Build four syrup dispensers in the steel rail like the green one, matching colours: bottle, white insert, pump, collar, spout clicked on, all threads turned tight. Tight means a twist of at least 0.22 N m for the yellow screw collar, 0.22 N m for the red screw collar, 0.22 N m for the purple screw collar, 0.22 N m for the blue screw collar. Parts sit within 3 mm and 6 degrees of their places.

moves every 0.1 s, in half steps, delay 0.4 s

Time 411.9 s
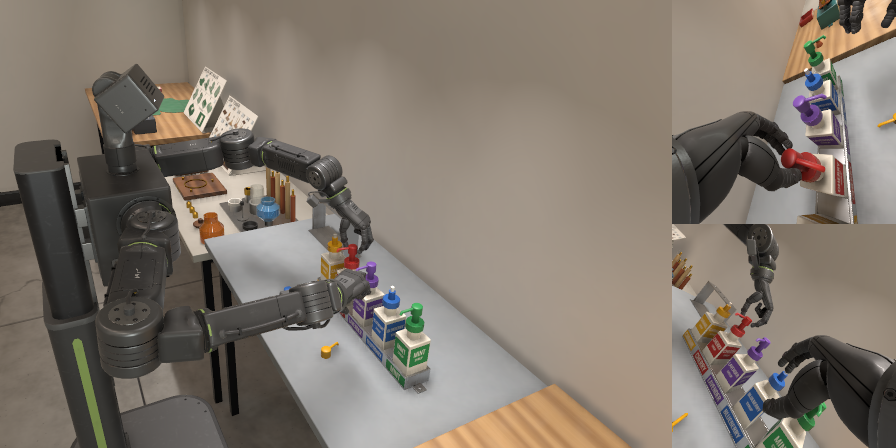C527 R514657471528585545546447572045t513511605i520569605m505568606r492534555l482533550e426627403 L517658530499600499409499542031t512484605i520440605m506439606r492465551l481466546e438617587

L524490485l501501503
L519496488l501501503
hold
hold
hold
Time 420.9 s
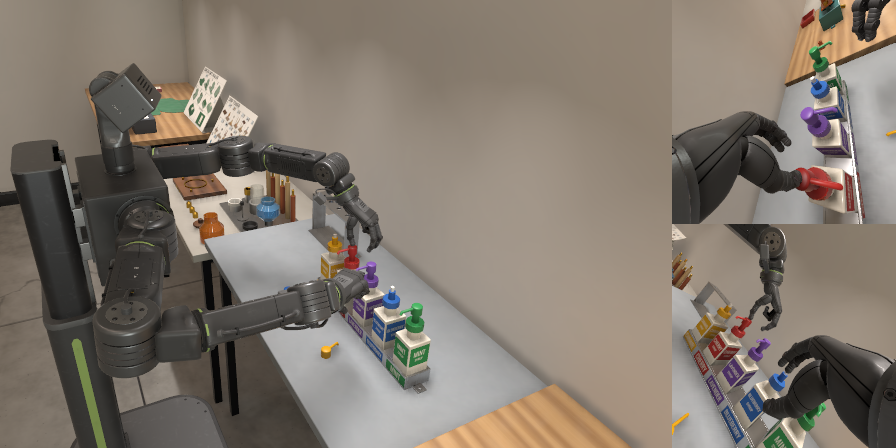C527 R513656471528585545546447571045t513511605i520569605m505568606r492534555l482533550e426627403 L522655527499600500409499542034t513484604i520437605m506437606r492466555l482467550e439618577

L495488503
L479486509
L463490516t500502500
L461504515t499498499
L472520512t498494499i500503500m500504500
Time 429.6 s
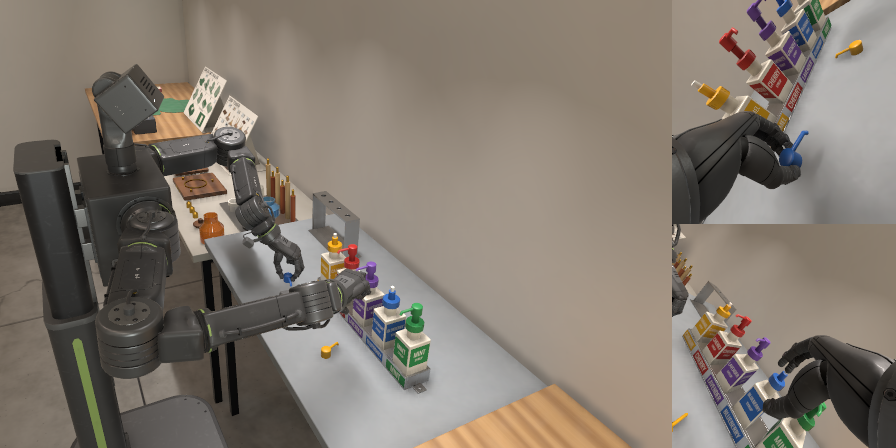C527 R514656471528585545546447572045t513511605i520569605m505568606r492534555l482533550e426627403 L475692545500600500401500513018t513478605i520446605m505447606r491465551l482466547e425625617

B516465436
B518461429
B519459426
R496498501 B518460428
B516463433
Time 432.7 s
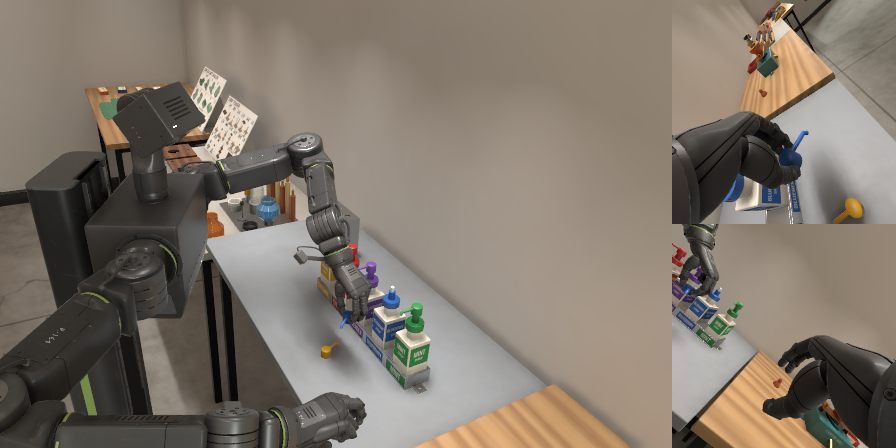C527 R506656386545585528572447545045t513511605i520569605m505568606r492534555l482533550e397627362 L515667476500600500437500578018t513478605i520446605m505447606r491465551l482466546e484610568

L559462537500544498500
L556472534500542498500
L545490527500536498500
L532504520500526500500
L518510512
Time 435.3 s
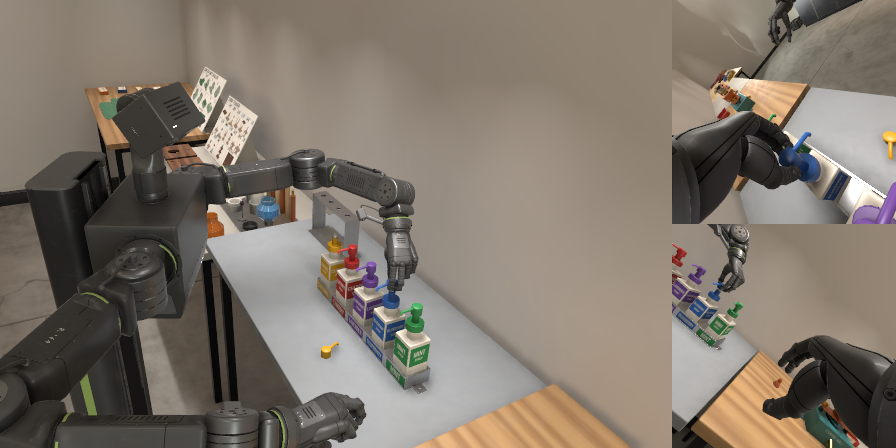C527 R506657386545585528572447545045t513511605i520569605m505568606r492534555l482533550e397627362 L538659489500600500489500599019t513479605i520446605m505448606r491465549l482466545e486622566

L498474500i500495500r500501504e499482496
L499468494t500501500l500500501
L499472485r500499503
L500482473r500500502l500500501
L500490467l501500501
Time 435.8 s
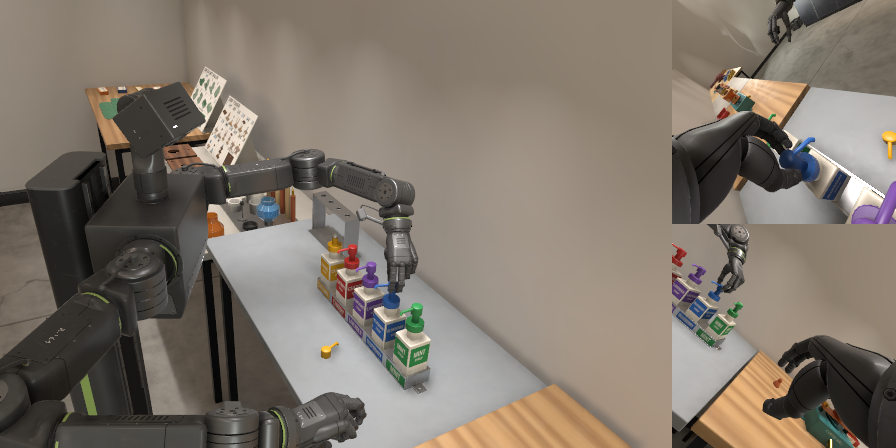C527 R506656386545585528572447545045t513511605i520569605m505568606r492534555l482533550e397627362 L537658489500600500489500599032t513484605i520440605m505439606r491466551l481466545e486620566

L500496475r500500501l501500501
L499498487r500500501l501500501
Ll500500501
Ll500500501
Ll500500501
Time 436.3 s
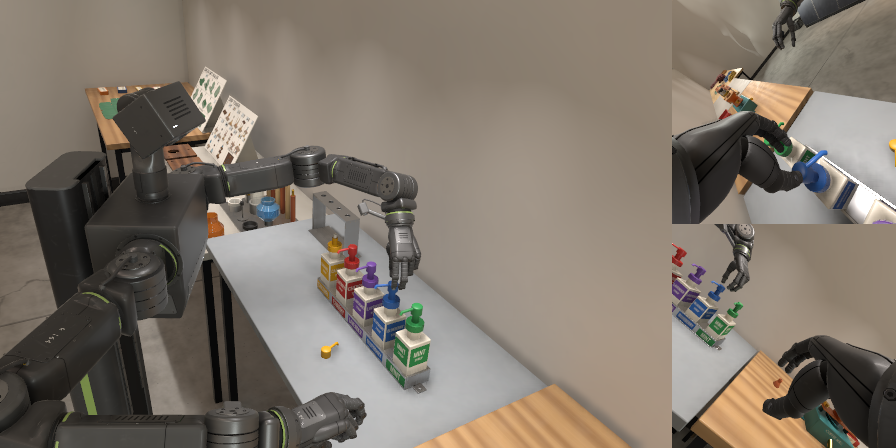C527 R506656386545585528572447545045t513511605i520569605m505568606r492534555l482533550e397627362 L538653484500600500489500599034t513484605i520438605m505437606r491466555l482466547e487618561

L494500501l500500501
L478500505l500500501
L459500509
L446502512
L444506511e487492536
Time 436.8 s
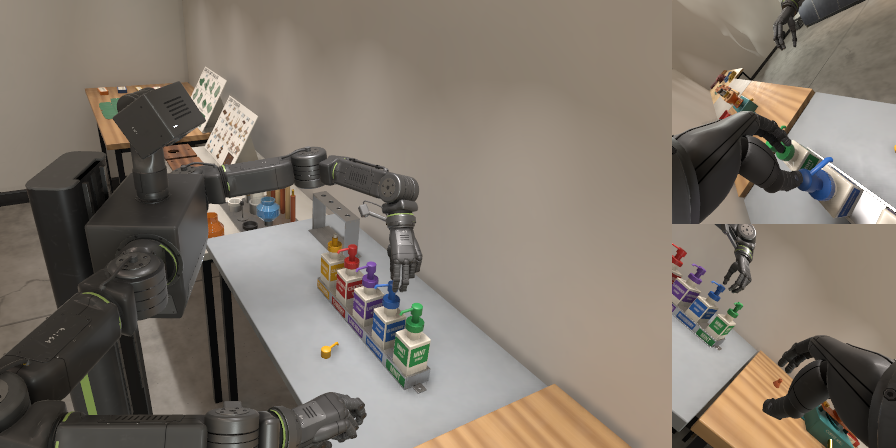C527 R506656386545585528572447545045t513511605i520569605m505568606r492534555l482533550e397627362 L538653483500600500489500599034t513484605i520438605m505437606r491466556l482466548e487618561

L461518507
L479528503
L494524499
L501514494
L504504491
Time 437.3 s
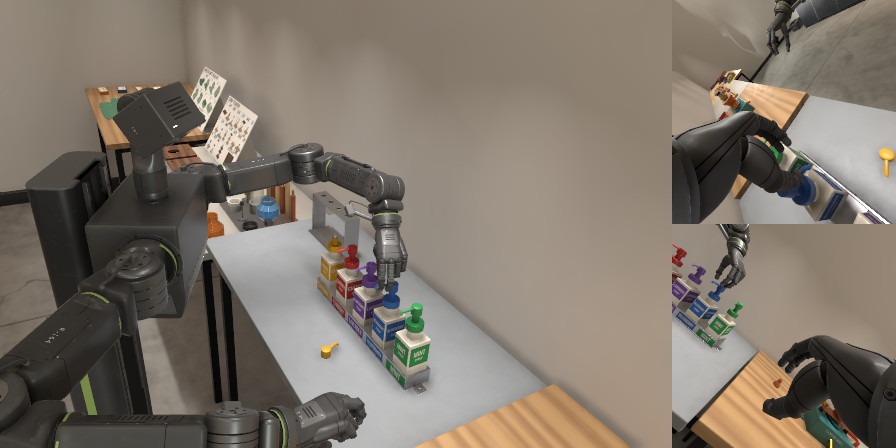C527 R506656386545585528572447545045t513511605i520569605m505568606r492534555l482533550e397627362 L529655485501600500488500599034t513484605i520438605m505437606r491466556l482466549e485617568

L505500489
L505498489
L504498491
L503498495
L500496498
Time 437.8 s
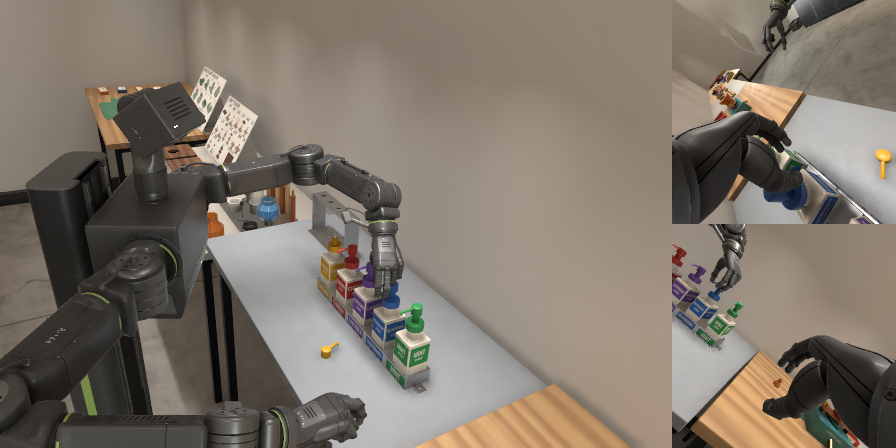C527 R506656386545585528572447545045t513511605i520569605m505568606r492534555l482533550e397627362 L529658483500600500489500599034t513484605i520438605m505437606r491466556l482466549e486619567

L497484503
L498472508
L512472509
L531480507
L544490506
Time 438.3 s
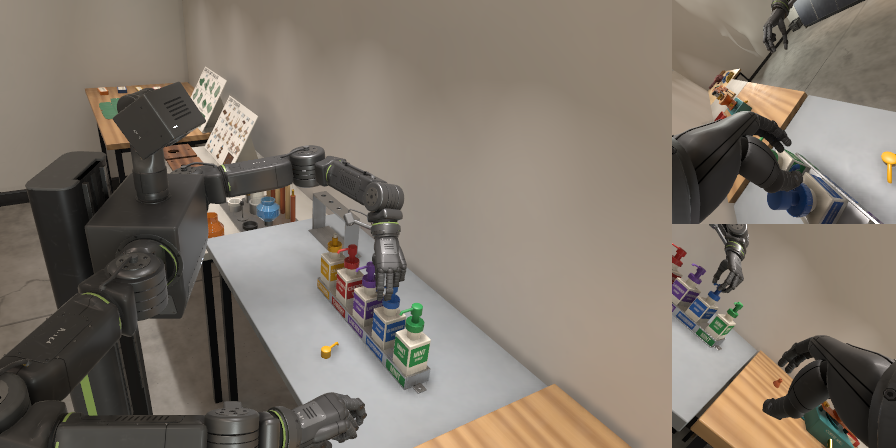C527 R506656386545585528572447545045t513511605i520569605m505568606r492534555l482533550e397627362 L530657482500600500489500599034t513484605i520438605m505437606r491466556l482466549e486619565

L544494506
L530496505
hold
L501498502
hold
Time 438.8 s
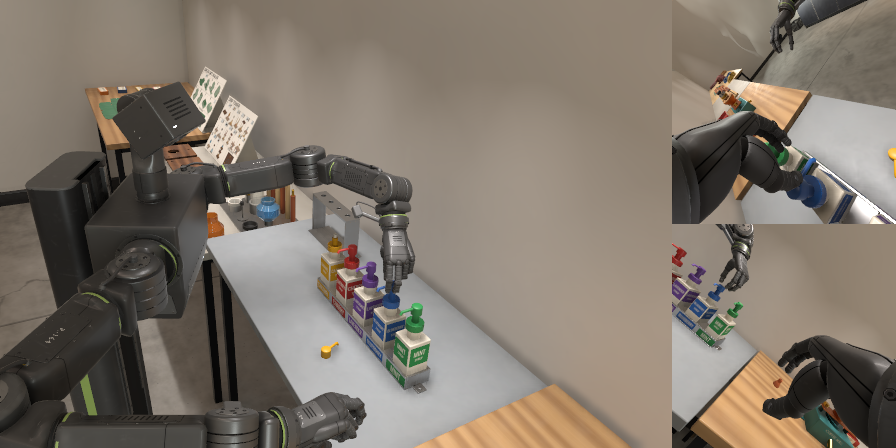C527 R506657386545585528572447545045t513511605i520569605m505568606r492534555l482533550e397627362 L536654483500600500489500599034t513484605i520438605m505437606r491466556l482466549e487618562

hold
L500502502
L500504502
L500506502
L499508504
L499514504
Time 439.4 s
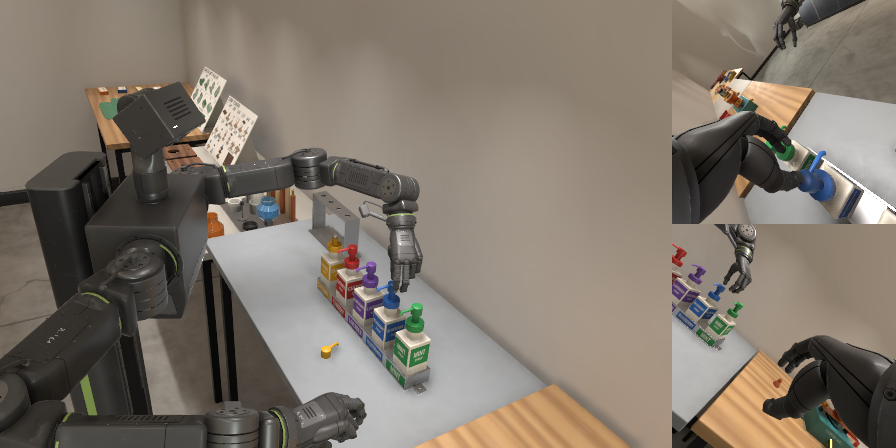C527 R506656386545585528572447545045t513511605i520569605m505568606r492534555l482533550e397627362 L538654483500600500489500599034t513484605i520438605m505437606r491466556l482466549e488618561

L497518503e500502502
L497522503
L497528503
hold
L501528502
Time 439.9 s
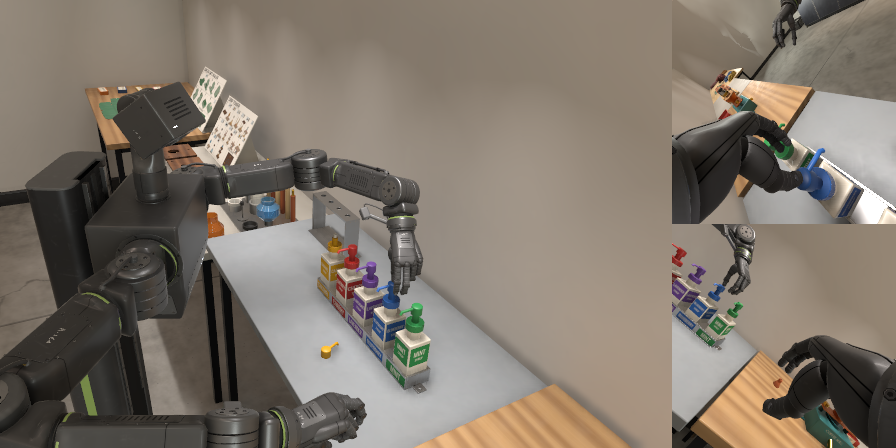C527 R506656386545585528572447545045t513511605i520569605m505568606r492534555l482533550e397627362 L539655483500600500488500599034t512484604i520438605m505437606r491466556l482466549e488619561

hold
Lt502500501
hold
hold
L503526503
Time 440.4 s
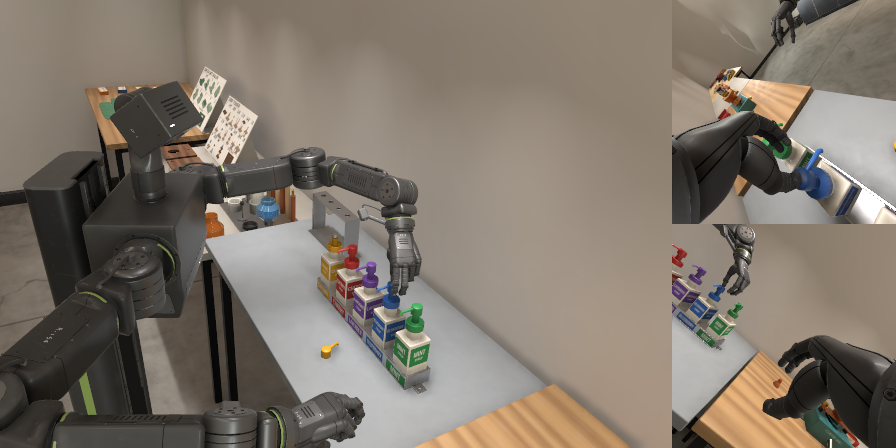C527 R505656386545585528572447545045t513511605i520569605m505568606r492534555l482533550e397627362 L538656483501600501488499599034t512484604i520438605m505437606r491466556l482466549e488618560

L504526501t502500502
L504528501
L504530501
L504530501t502499501
L503528503496502501500
L503520503t502498501
L501510504496502501500
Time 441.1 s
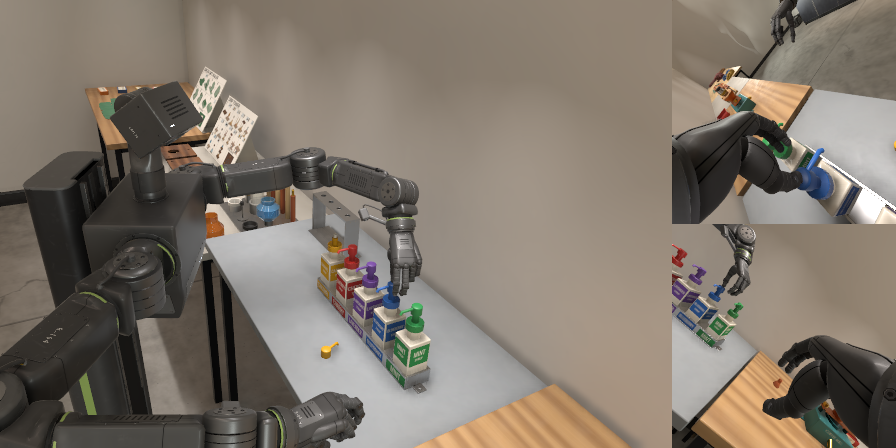C527 R505656386545585528572447545045t513511605i520569605m505568606r492534555l482533550e397627362 L538655483501600501488499599035t512485605i520438605m505437606r491466556l482466549e488618559

L499498504
L498490508t501498500
L495488521
L489492537
L489504537t499501499
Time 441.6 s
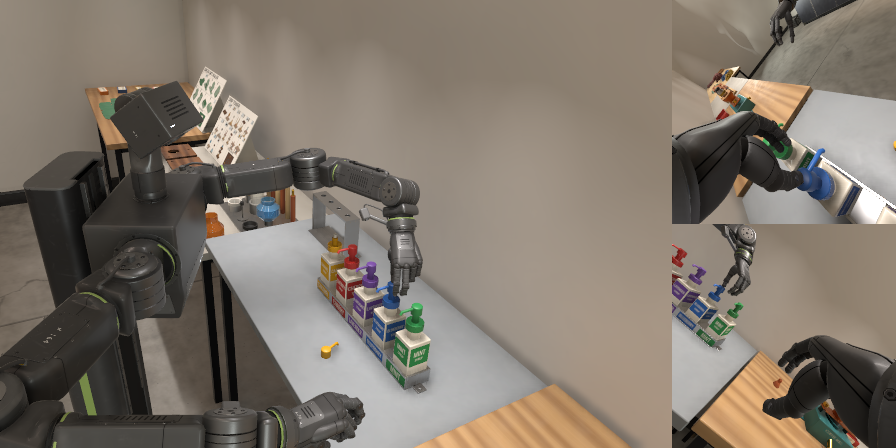C527 R506656386545585528572447545045t513511605i520569605m505568606r492534555l482533550e397627362 L539655483500600502490498599034t513484605i520438605m505437606r491466556l482466549e488618559

L492518527t499495499i500503500m500504499l501501501
L497528512t499493499i500505500m500506499
L499532504t499495500
L498524501t500496500i500505500m500504500
L498512501500502500500t500502500i500505500m500504500
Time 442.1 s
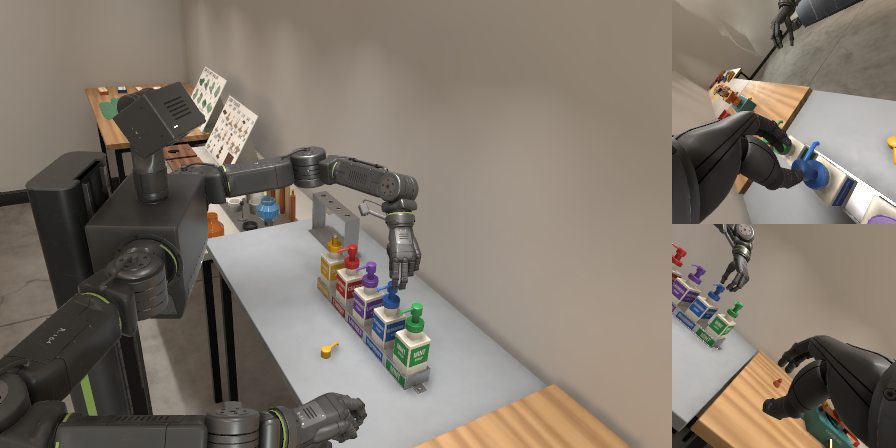C527 R506656386545585528572447545045t513511605i520569605m505568606r492534555l482533550e397627362 L538655488500600500490500599033t514483605i520438605m505437606r491466556l482466549e486619565

Li500505500m500504501
Li500505500m500504500
Li500505500m500505500
L498498501500498500500i499500500m500505500
L497496503t500497500i499501500m500501500
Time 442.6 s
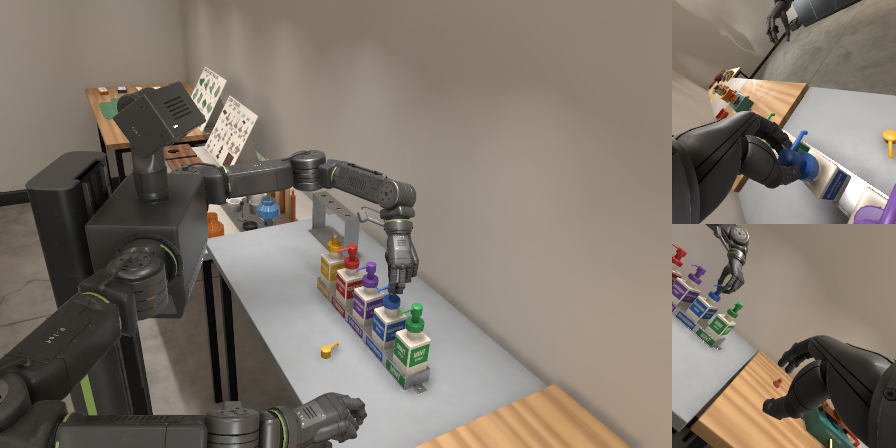C527 R506656386545585528572447545045t513511605i520569605m505568606r492534555l482533550e397627362 L538660489500600500490500599021t513479605i520445605m505445605r491466556l482467550e487622565

L497494503t500494499i499502499m500500499r500500498l500500499
L497492503t500493499i500504499m500501499l500500498
L498490501r500500497
L498490501m500503499
Ll500499499
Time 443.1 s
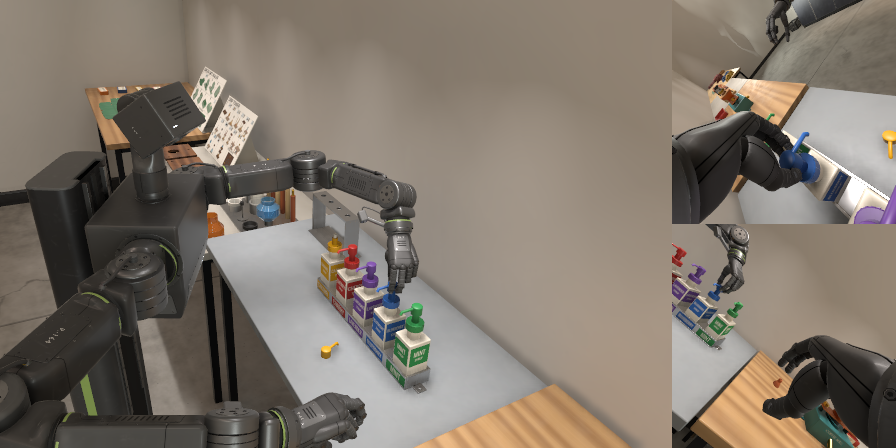C527 R506656386545585528572447545045t513511605i520569605m505568606r492534555l482533550e397627362 L538660489500600500490500599020t513481605i520448606m505448606r491466556l482467550e487622566

Lr500499499
hold
hold
R501476504 L498500501
R510454511500504502500t500502500i500497500m500497500 L498502501t500496499i499502499m500502499
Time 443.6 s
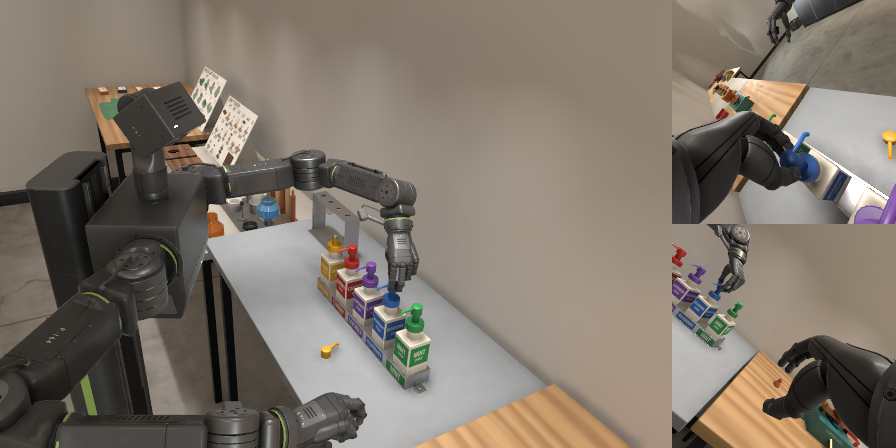C527 R506656386545585528572447545045t513511605i520569605m505568606r492534555l482533550e397627362 L538658489500600500489500599019t513480605i520448606m505448606r492466552l482466547e486621566

R534440531497510503500t500504499i499498500m500498499 Lt500499500i500501500m500501500
R561444554494520507500t500502500m500498500 L497500503500502500500t500501500i500499500m500499500
R582454577494526509500t500503500i500498500m500498500 Lt500501500i500499500m500498500e501494496
R593464592495530511500t500499500i500499500m500499500 L497496503500500500500t500499500m500500499
R595470603495534511500 L497474505499498498500t500501500m500499500
R592474606495540511500t500499500 L492452515498496500500t500504500i500496500m500496500
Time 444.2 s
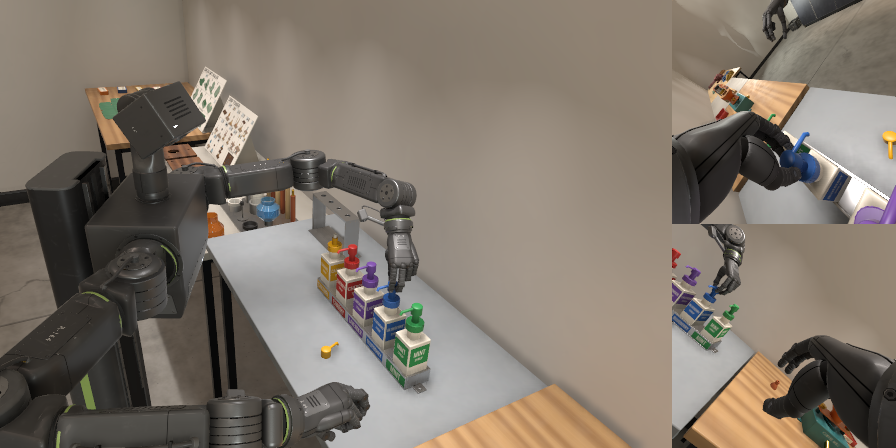C527 R509650388544586526575449543041t513513605i520567605m505566605r492534555l482533550e401623361 L538659489500600500490500599020t513480605i520448606m505448606r492466552l482466547e487622565

R585478609495544511500m500501500 L481442545494488499500t500509500i500488500m500489500r500500501l500500501
R578482611497548512500 L468450581490478500500t500511500i500485500m500486500r500500502
R563486616497548514500e680546565 L457464611486470497500t500507500r500501502e436490622
R548492618497546514500e666520579 L451476626484466496500t500502500r500500502l500500501e419498631
R529498612497542514500e634474575 L450486622486468497500i500499500r500500501e412504621
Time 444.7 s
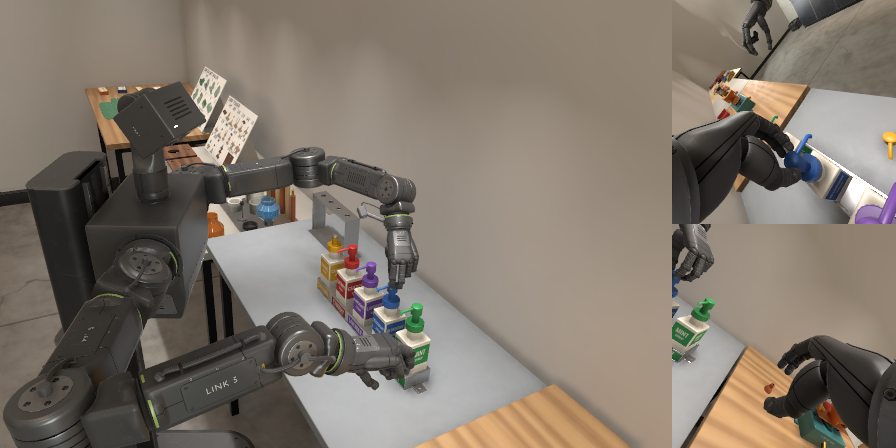C527 R529644407539591512588459526040t513513605i520566605m505565605r492534555l482533550e431628361 L537654490500600500489501599025t512482605i520445606m505444606r492466552l482466547e485618568

R515504602499538514500e601412567 L453490612486470497500r500500501l500500501e411512604
R502508597499536514500e574354569 L454494608486470497500e407514595
R489512596501540515500e560318586 L452496616487468495500
R475518597503544515500e549314612 L450498626487466495500
R460524597504546517500e540330635 L446500631487466493500
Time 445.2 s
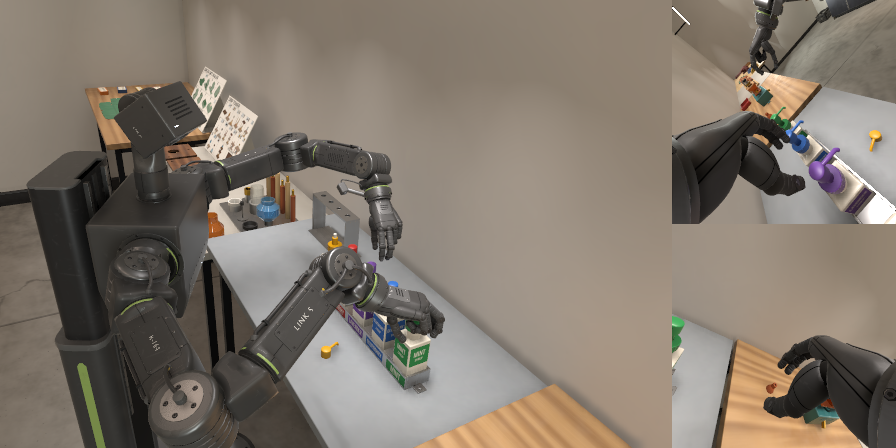C527 R540643431530595500595470496041t513513605i520566605m505566605r492534555l482533550e463629375 L529648512504599490468511594045t512490605i520432606m505432606r492466555l482466549e469618594

R448532597504546517500e531358647 L446502633487464493500
R435540593505544515500e524390650 L446504631488464491500
R423550591507542514500e516416648 L447504627488464491500
R416556585507540514500e507436644 L447506627488464491500
R411564580507536512500e499448642 L447506627488464489500
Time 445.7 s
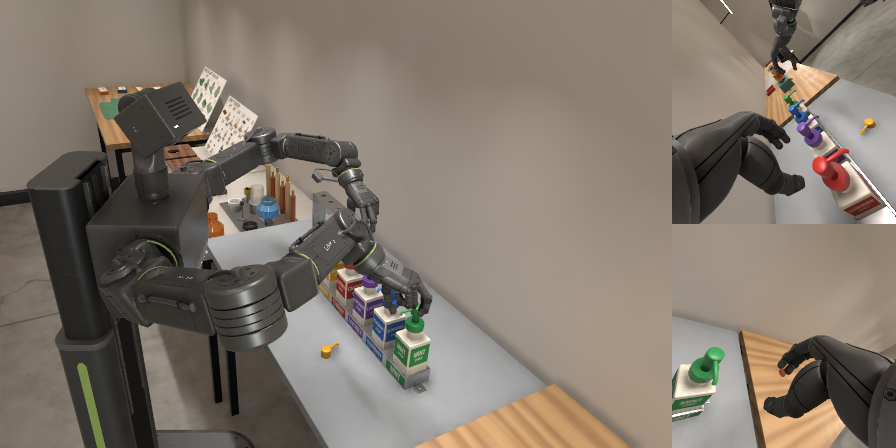C527 R536647453518598494593481467041t513513605i520566605m505566605r492534555l482533550e474593398 L519647538513598482447522582045t512489605i520432606m505432606r492466555l482466549e442622613

R411572571507534512500e500468631 L447508627490464489500
R413580564508530510500e505490618 L448508625491466487500
R417592554508526510500e515516602 L448512625493466488500
R426602544506520508500e527540585 L448514623493464488500
R439612533505516505500e548576559 L448514623493464486500
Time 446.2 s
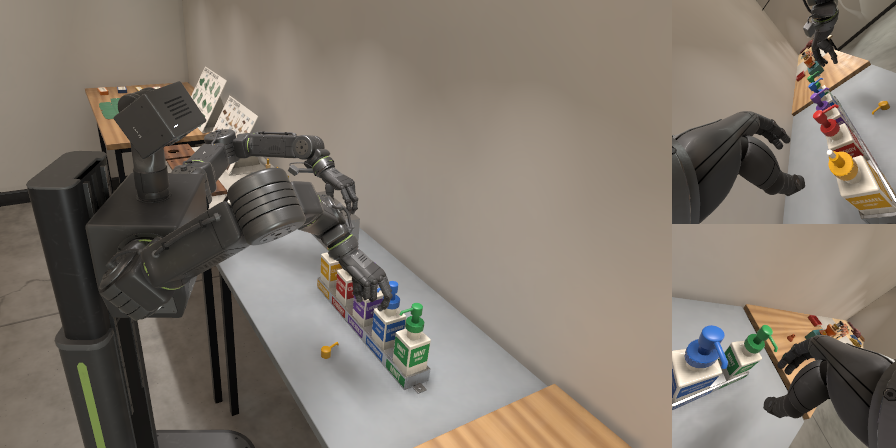C527 R519659472507600495580491441041t513513605i520566605m505566605r492534555l482533550e475578429 L509648566526594478429534562045t512489605i520432606m505432606r492466555l482466549e411627618

R456612522505512503500e561600529 L448516623493464486500
R474602512e559606512 L448518623493464486500
R486578505e543586502 L452524614495466486500
R494544501e524554502 L459528595496472489500
Re508520500 L470526567500480492500
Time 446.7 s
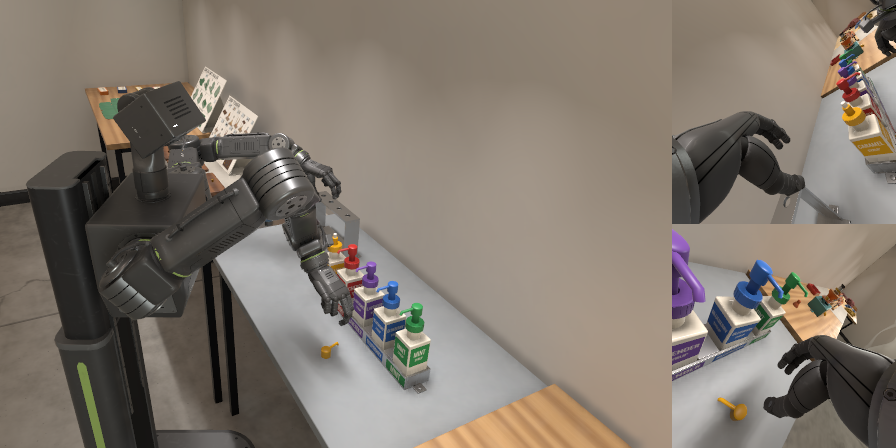C527 R503680483501600499569498428041t513513605i520566605m505566605r492534555l482533550e482588446 L498651594541589480420545539045t512489605i520432606m505432606r492466555l482466549e387632614

L481516535
R499500498
L498500500
L499498498500500500500
L499498498
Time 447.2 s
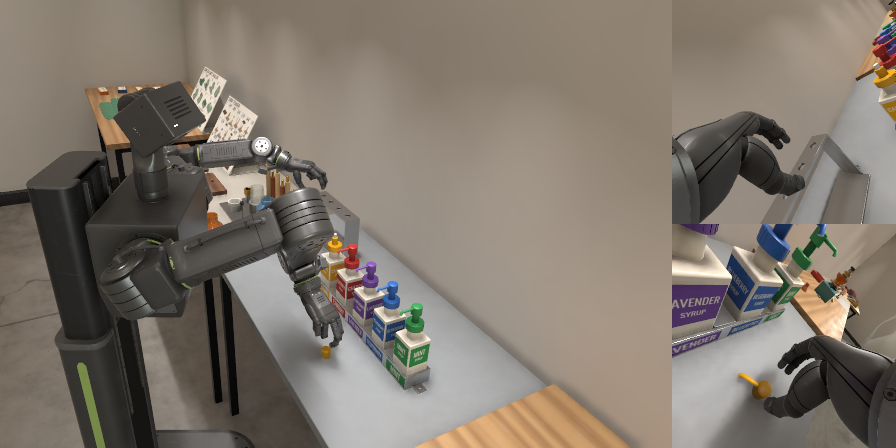C527 R501693484500600500567500426041t513513605i520566605m505566605r492534555l482533550e487599446 L490656615552585487418553520045t512489605i520432606m505432606r492466555l482466549e377638608

hold
hold
hold
R499500496 L499498494
hold
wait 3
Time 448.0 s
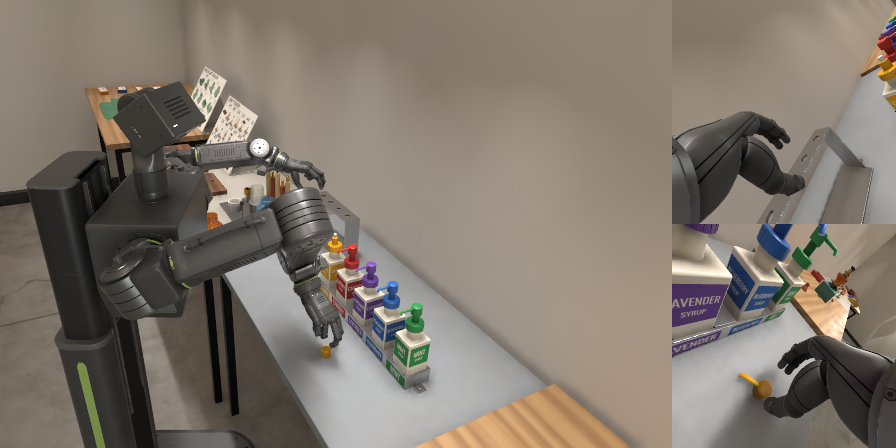C527 R501693484500600500567500426041t513513605i520566605m505566605r492534555l482533550e487599446 L489657616552585488418553519045t512489605i520432606m505432606r492466555l482466549e377638608

R500516500
R502532500e514536503
R502544500e518552504
R500544500t500503500i500497500m500497500
R499538498500500500500t500505500i500495500m500495500 L497498497
R499528498t500505500
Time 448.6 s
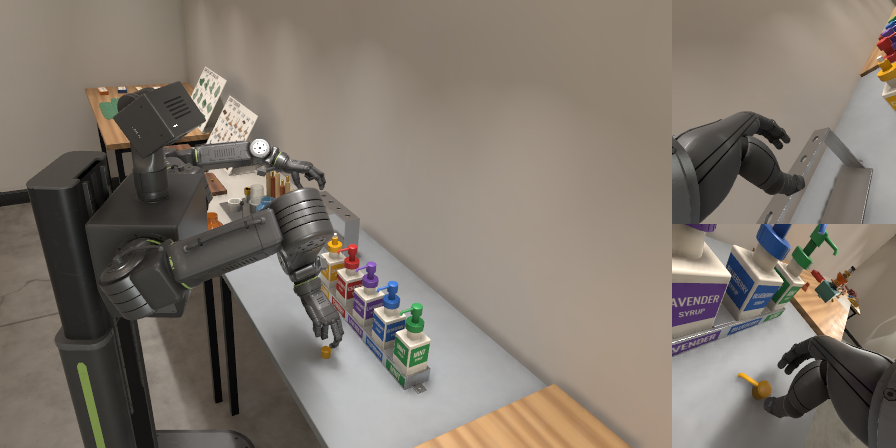C527 R501694484500600500567500426041t513513605i520566605m505566605r492534555l482533550e488601446 L489657616552585488418553519045t512489605i520432606m505432606r492466555l482466549e377638608

R499516498t500505500i500495500m500495500
R499506498500502500500t500505500i500495500m500495500
Ri500495500m500495500
R498500500500500500500t500505500i500495500m500495500
Rt500505500i500495500m500495500
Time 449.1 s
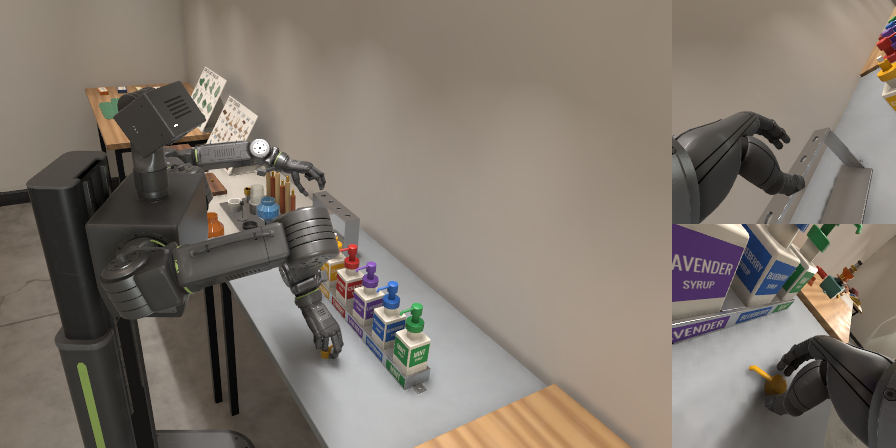C527 R502702484500600500567500426032t513517605i520561605m505561605r492534555l482533550e491608447 L489657616552585488418553519045t512489605i520432606m505432606r492466555l482466549e377638608

Rt500505500i500495500m500495500
R499498498t499500500i500495500m500501500
Rt500504499i500499500m500499500
Rt500508498i500498499m500497499r500500498l500500499
Rt501508498i500499499m500497499l500500498
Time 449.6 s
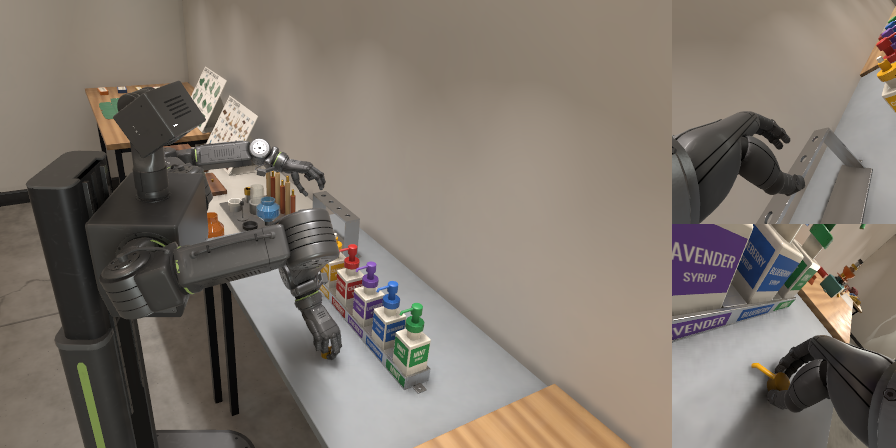C527 R502703484500600500567500426020t513522605i520554605m505555605r492534555l482533550e491609447 L489657616552585488418553519045t512489605i520432606m505432606r492466555l482466549e377638608

Ri499497499m500496499r500500497
R498494500l500500498
R493470503500496500500l500501498
R488444507500488500500r500501499e487456495
R475426519500476500500e480440499
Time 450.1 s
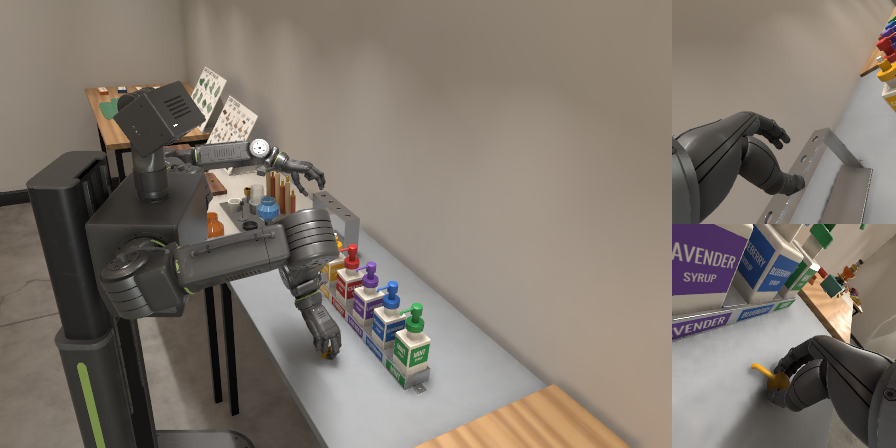C527 R502703484500600500567500426018t513524605i520554605m505555606r492534553l482533548e491609447 L489657616552585488418553519045t512489605i520432606m505432606r492466555l482466549e377638608

R464424530500464500500e476436505
R456432537500458500500e478448507
R458442539500454500500i500496499r500500499
R460452540500454500500t501508498
R462458540500454500500m500496498l500500499e489478502
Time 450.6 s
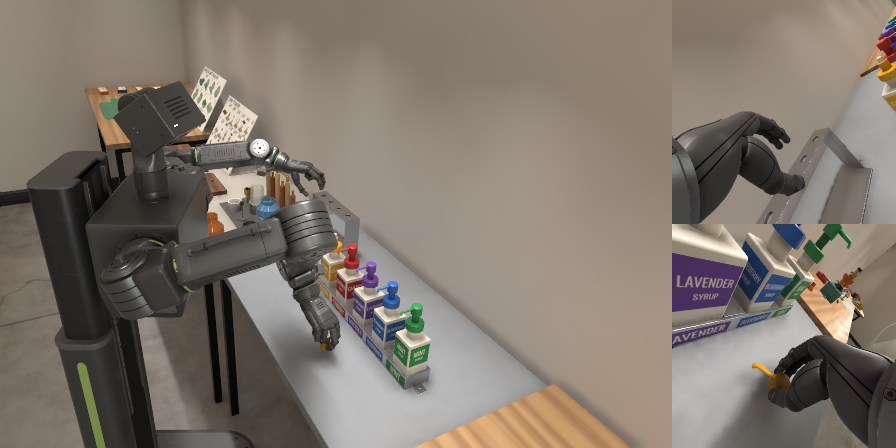C527 R499694486500600500573500432018t513524605i520553605m505554606r492535551l482534546e488600446 L489657615552585488418553519045t512489605i520432606m505432606r492466555l482466549e377638608

R464460541500454500500t501506498i499497499
R466462539500454500500t500506499m500497499
R470464538502452500500
R472468539502452500500t500506499
R476470540502452500500l501500501
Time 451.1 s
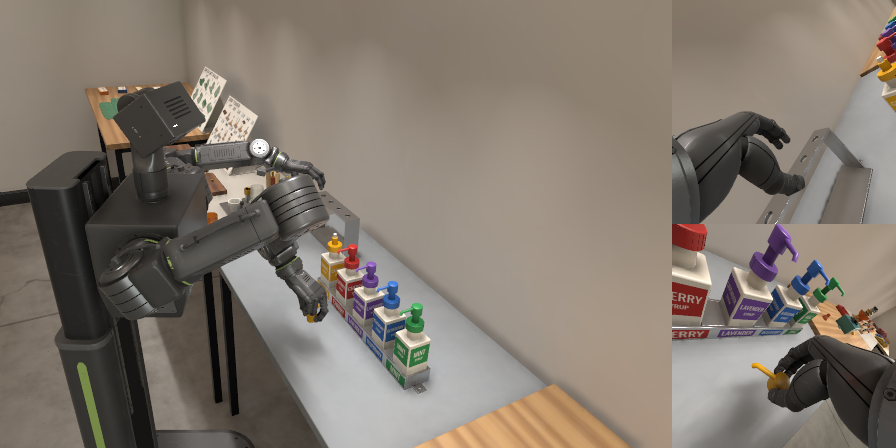C527 R491682495500600499592499460017t513524605i520553605m506554605r492535550l482534546e484593447 L489657616552585488418553519045t512489605i520432606m505432606r492466555l482466549e377638608

R479470538500454500500
R481470539500454500500
R483472537500454500500e501498488
R487472538502454500500e502500484
R489474538502454500500e502500484
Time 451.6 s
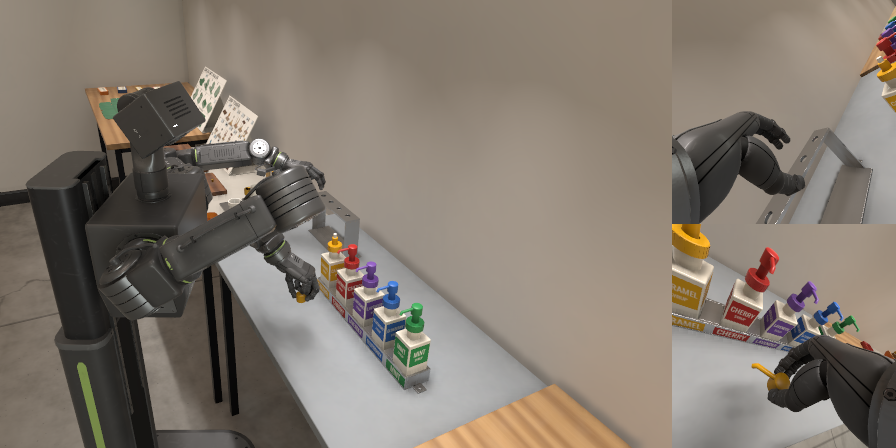C527 R485675504500600500600500495018t513523605i520553605m506554606r492535550l482534546e482589446 L489657616552585488418553519045t512489605i520432606m505432606r492466555l482466549e377638608

R491476537502454500500e499496485
R493476537500452500500
R497476536500452500500
R499476537500454500500
R502476535502454500500
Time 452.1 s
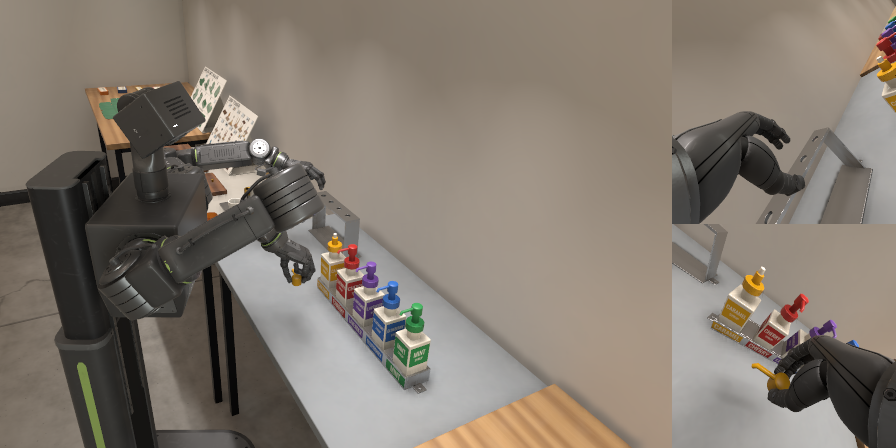C527 R482670513500600500596500529018t513523605i520553605m506554606r492535550l482534546e482588444 L489657615552585488418553519045t512489605i520432606m505432606r492466555l482466549e377638608

R504478536502454500500
R508478537502454500500
R510480537502454500500t501507498m499496498e503506495
R512480536500454500500t501507499
R514480534500452500500
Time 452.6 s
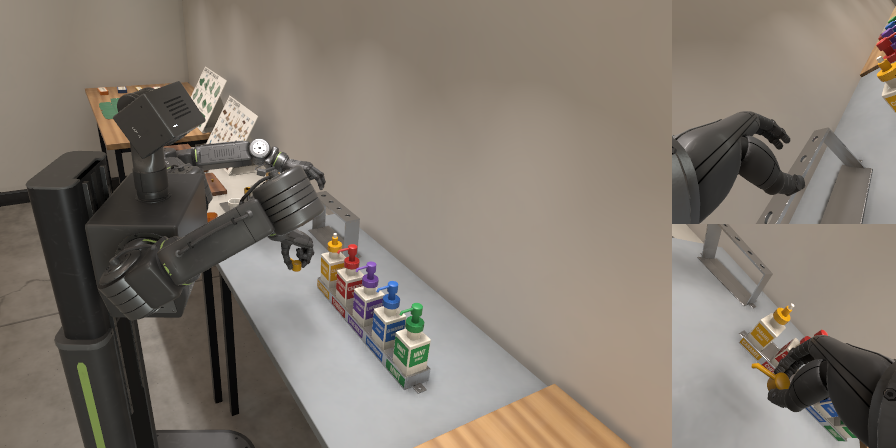C527 R482665521500600500580500560018t513523605i520553605m506554606r492535550l482534546e483588441 L489657616552585488418553519045t512489605i520432606m505432606r492466555l482466549e377638608

R516480535500452500500m500497499l500500499
R521482534502452500500t500508498
R523482534502454500500r499500499
R527482535502454499500
R529482536500454498500
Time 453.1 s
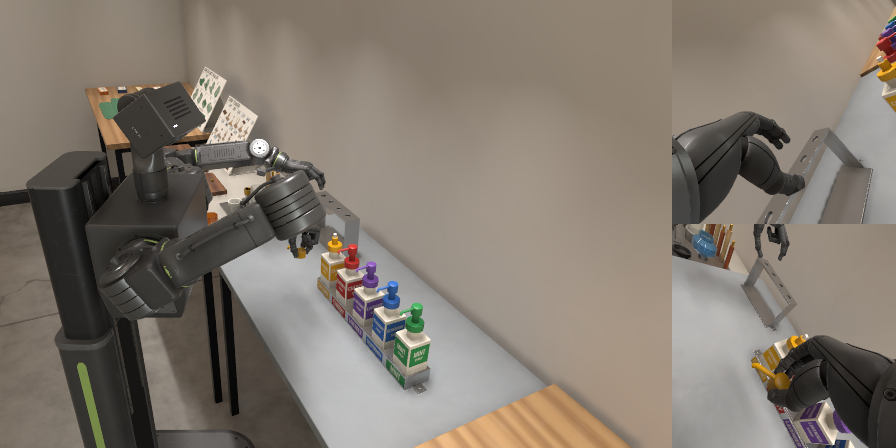C527 R485661529500600499555501584018t513523605i520553605m505553605r492535550l482534546e484590440 L489657616552585488418553519045t512489605i520432606m505432606r492466555l482466549e377638608

R530484536500452498500
R533486535500452500500e521558525
R535486533502452500500
R540488532502454500500
R542488533502454499500
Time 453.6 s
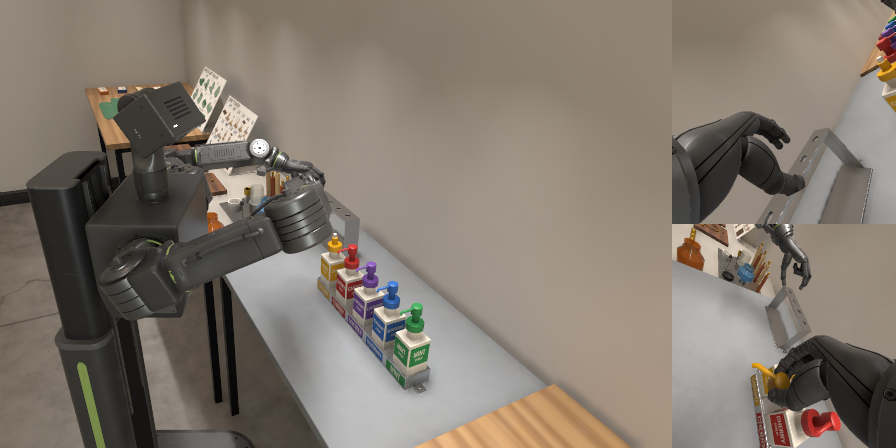C527 R490657537500600499523501597017t513524605i520553605m505554605r491535550l482534545e488599442 L489657616552585488418553519045t512489605i520432606m505432606r492466555l482466549e377638608

R544492533500454498500
R544494531500454498500e492538570
R539500528500460498500
R532502522502468499500
R520504513502480499500
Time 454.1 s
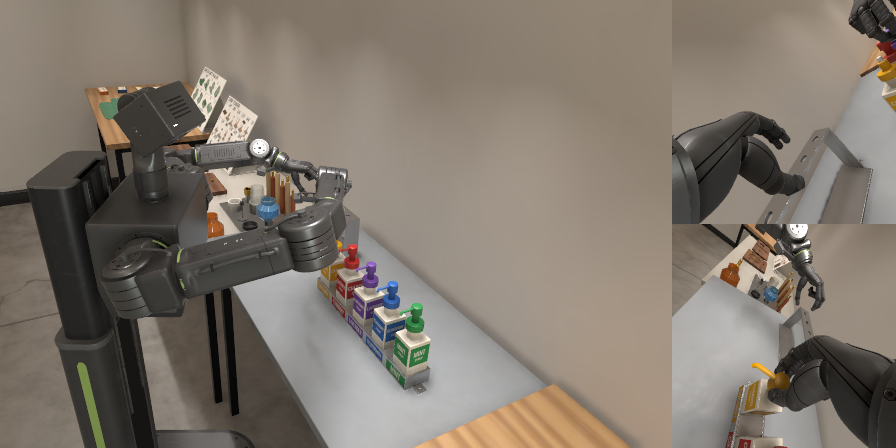C527 R499654545499600500489500599017t513524605i520553605m505554605r491535550l482534545e491612451 L489657616552585488418553519045t512489605i520432606m505432606r492466555l482466549e377638608

hold
hold
hold
hold
R493498494500498500500
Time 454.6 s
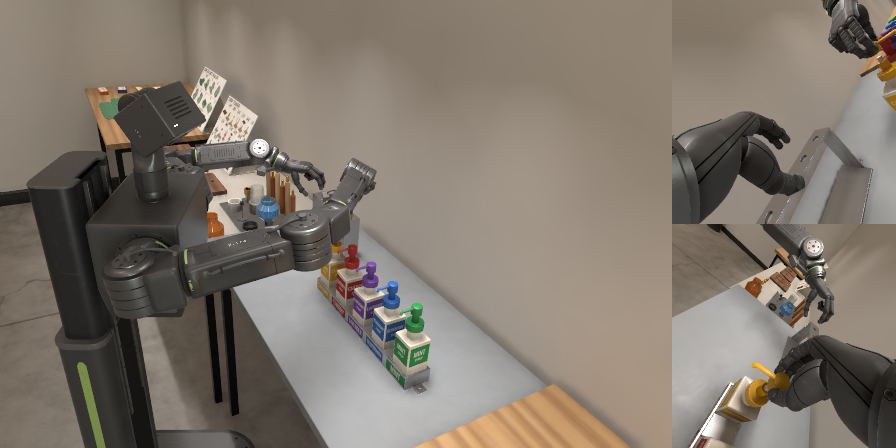C527 R506655551499600500464500593017t513524605i520553605m505554605r491535550l482534545e489617462 L489657616552585488418553519045t512489605i520432606m505432606r492466555l482466549e377638608

R490500489
R490504489500498498500
R494508492
R496508499
R498506501
R500504502
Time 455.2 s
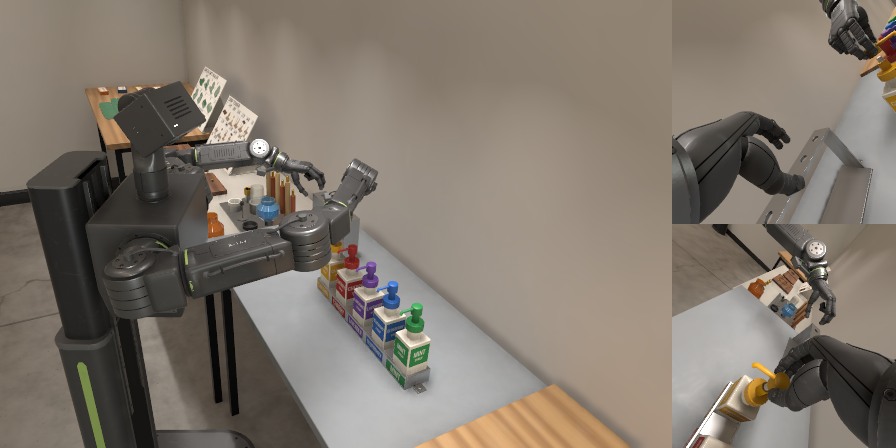C527 R506655550500600500463500593017t513524605i520553605m505554605r491535550l482534545e489617460 L489657616552585488418553519045t512489605i520432606m505432606r492466555l482466549e377638608

R500506500
R498510500
R499514498t499506499m500498500
Rt500502500i500499500m500499500
Rt500499500i500501500m500501500
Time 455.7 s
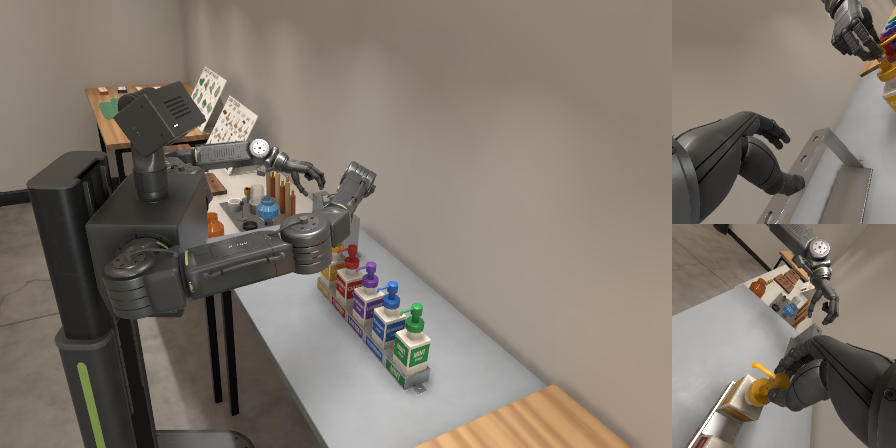C527 R506657550501600500463500593017t513524605i520553605m505554605r491535550l482534545e489618460 L489657616552585488418553519045t512489605i520432606m505432606r492466555l482466549e377638608

Rt501499500i500502500
Rt500498500i500502500m500502500
Rt500497500i500503500m500502500
Rt500494500i500506500m500506500r500500501l500500501
R497486497t500494500i500507500m500506500r500500502l500499502
